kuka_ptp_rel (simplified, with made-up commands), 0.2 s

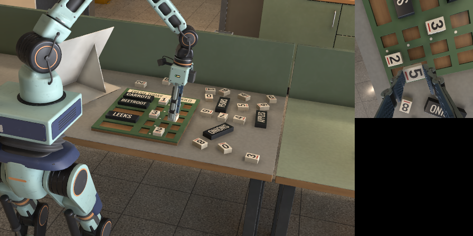R joints 36 38 -22 105 18 47 21, 298 -365 82, -7 9 -99, 100 1 -7, 43. Torso joints 384. Base. Camera -1235 -748 850, 87 21 -45, 26 -96 6

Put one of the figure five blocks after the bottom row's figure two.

PTP_REL {A1 3.16, A2 -0.94, A3 -0.37, A4 3.05, A5 -0.12, A6 -2.12, A7 -4.01}
GRIP(33.3)
